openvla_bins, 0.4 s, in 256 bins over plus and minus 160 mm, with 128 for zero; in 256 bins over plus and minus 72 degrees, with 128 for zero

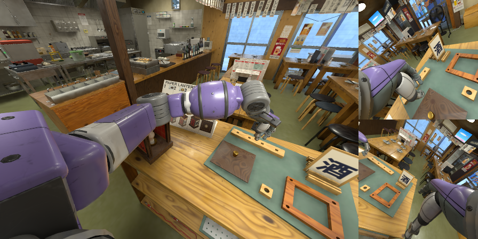R 504 190 83, 0 80 60, 65 -46 61, 96, tips 15 -12 123, 21 106 124, 4 106 125, -13 107 122. L 322 67 474, 7 78 62, -92 28 -26, 15, tips 15 -32 124, 24 -61 126, 6 -62 125, -10 -40 66. Base. Head 40 37. Camera 555, 0 -80 -60

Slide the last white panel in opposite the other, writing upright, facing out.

128 128 128 128 128 128 255 128 128 128 128 128 128 128 128 128 128 128 128 128 128 128 128 128 128 39 128 128 128 128 128 128 128 128 128 128 128 128 139 72 131 128 128
